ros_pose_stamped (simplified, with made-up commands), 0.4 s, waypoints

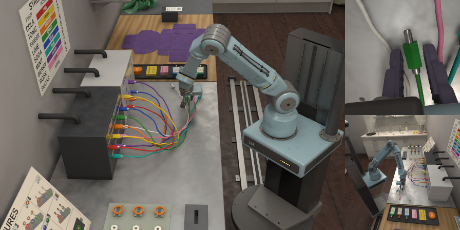R 207 -450 19, -27 -33 -91, -77 64 0, 22. Base. Camera 1356 788 1128, -53 -62 -58, -74 67 -3
pose: {position: {x: 0.2068, y: -0.4496, z: 0.0188}, orientation: {x: 0.414, y: -0.884, z: 0.094, w: 0.197}}
gripper: {position: 0.0224}
base: {forward: 0.0000, left: 0.0000, turn_left: 0.000}

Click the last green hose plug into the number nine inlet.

pose: {position: {x: 0.2093, y: -0.4462, z: 0.0141}, orientation: {x: 0.415, y: -0.884, z: 0.092, w: 0.196}}
gripper: {position: 0.0004}
